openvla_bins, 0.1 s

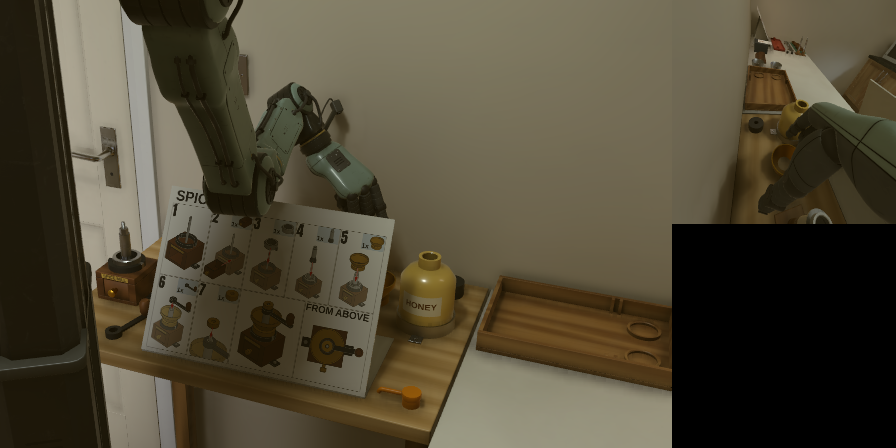R 53 -20 1652, 20 73 65, 66 39 -64, 74, tips 19 -7 149, 20 119 150, 8 53 89, -13 48 80. Base. Camera 848, 2 -90 -43

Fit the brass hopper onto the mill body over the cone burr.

133 142 125 125 144 136 163 128 128 128 128 128 128 128 128 128 128 128 128 128 128 128
